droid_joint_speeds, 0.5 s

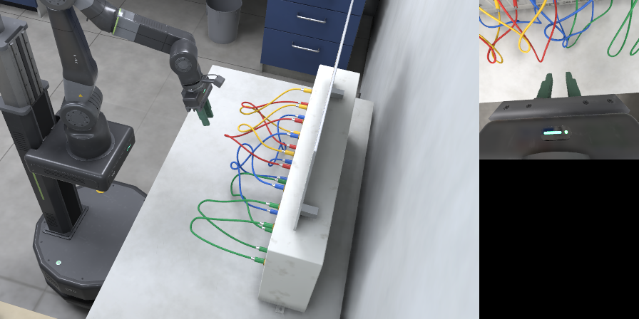R joints -16 9 102 -6 51 19, 474 28 1065, 32 0 -95, 0 -100 0, 26. Torso joints 430. Base. Camera 805 -1040 2190, -13 64 -76, 96 27 6

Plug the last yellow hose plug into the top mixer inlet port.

[-0.06, -0.13, 0.18, 0.02, 0.06, 0.05, 0.76, 0.000, 0.000, 0.000, 0.000]
